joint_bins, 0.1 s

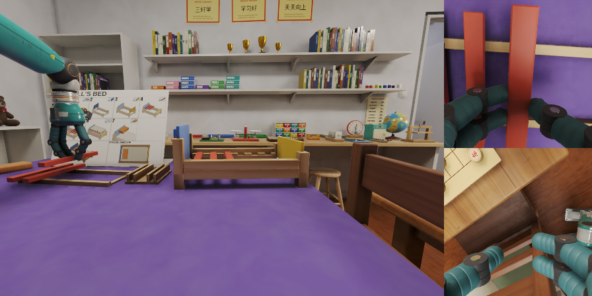R joints 135 105 -85 133 111 -91 -122, 375 -293 970, 9 0 -100, -100 0 -9, 25, tips 0 -22 145, 12 21 146, -12 21 147. L joints 88 116 -88 70 -61 74 -91, 360 707 848, 0 0 -100, 47 -88 0, 14, tips 0 16 145, 12 -15 146, -12 -15 146. Torso joints 367. Base. Head 34 9. Camera 170 52 948, 82 56 -15, 56 -83 0

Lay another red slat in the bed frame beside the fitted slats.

128 128 128 128 128 128 128 51 128 128 128 128 128 128 128 128 128 131 129 136 131 123 136 134 0 128 128 128 128 128 128 128 128 128 128 128 128 128 128 128
